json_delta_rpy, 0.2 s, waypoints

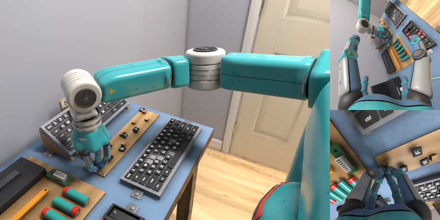R 533 -97 24, -1 0 -100, -93 -36 0, 0, tips 0 -6 124, 7 0 124, 0 6 124, -8 0 124. L 438 201 262, 27 -80 -53, -94 -12 -31, 126, tips 0 73 123, 73 0 123, 0 -73 123, -73 0 123. Base. Camera 190 218 501, 36 -73 -58, -89 -45 2

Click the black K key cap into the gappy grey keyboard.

{"right": {"position": {"x": -1.1, "y": 5.5, "z": -3.4}, "rotation": {"roll": 0.0, "pitch": 0.1, "yaw": 0.0}, "thumb": {"thumb_x": 0.0, "thumb_y": 5.6, "thumb_z": -3.2}, "index": {"index_x": -7.3, "index_y": 0.0, "index_z": -3.8}, "middle": {"middle_x": 0.0, "middle_y": -8.5, "middle_z": -4.3}, "ring": {"ring_x": 7.0, "ring_y": 0.0, "ring_z": -3.6}}, "left": {"position": {"x": 0.4, "y": 0.0, "z": -0.3}}, "base": {"forward": 0.1, "left": 0.0, "turn_left": 0.0}}
